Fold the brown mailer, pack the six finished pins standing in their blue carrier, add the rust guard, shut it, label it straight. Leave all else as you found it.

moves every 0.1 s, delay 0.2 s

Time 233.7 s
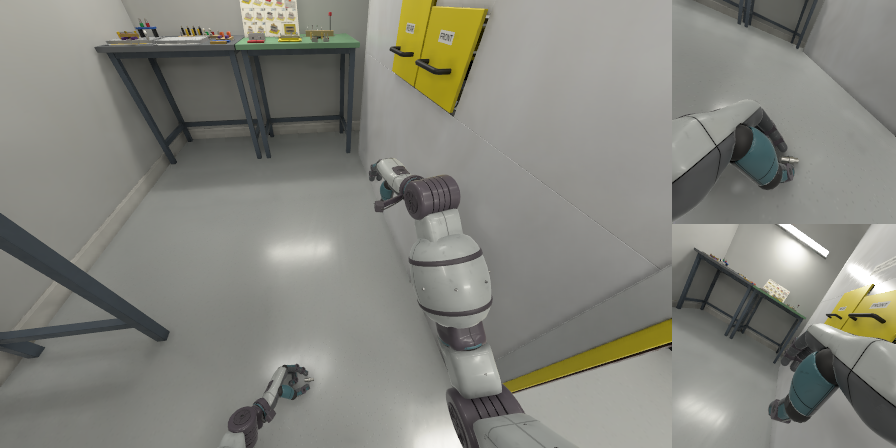C545 R532603391487586549487449585067t522514653i530601655m506602655e572642259 L468760294576564514524492403012t521465653i523419655m509446593e428649179 E493545

L501501500509507502500
L501501500505505501500
L500501500i500501500
hold
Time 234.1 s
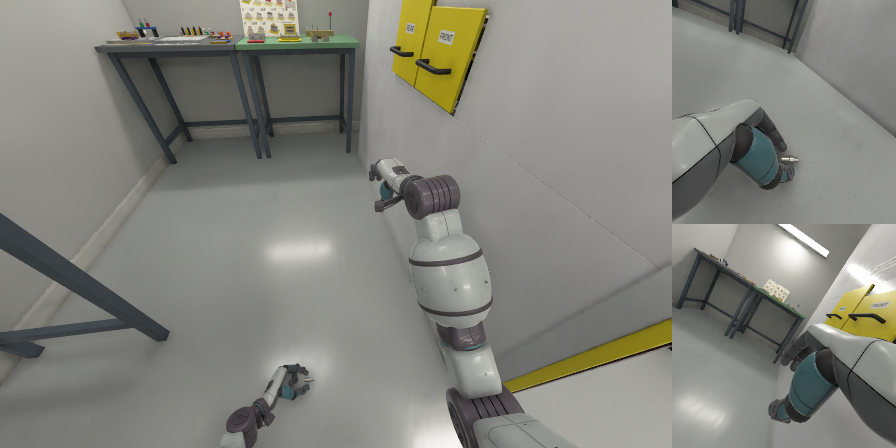C545 R532603391487586549487449585067t522514653i530601655m506602655e572642259 L468760294575564514518500402012t522465653i523418655m509446593e432650180 E493545

Lt498501501
hold
Lt498499500i500504500
Lt499495500i501505500
Lt499494500i501506500
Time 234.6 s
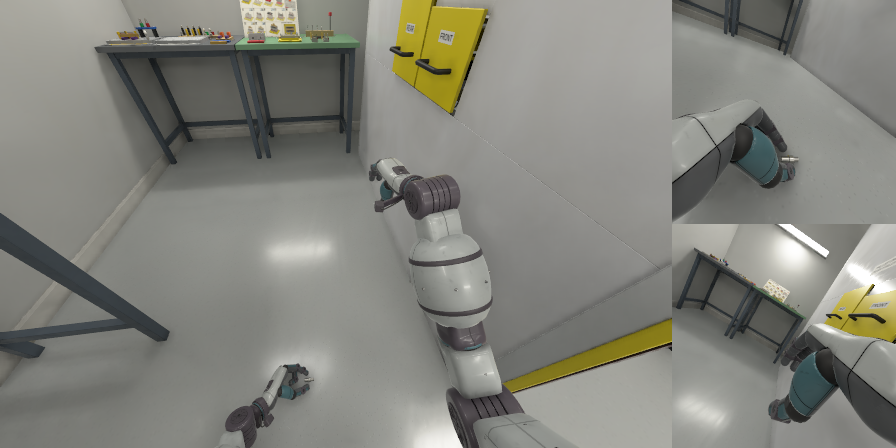C545 R532603391487586549487449585067t522514653i530601655m506602655e572642259 L468760294575564513516501401012t523465654i523419655m509446593e431650181 E493545

Li501506500
Lt498493499i500505500
Lt498493499i500506500
Lt498493499i501506500
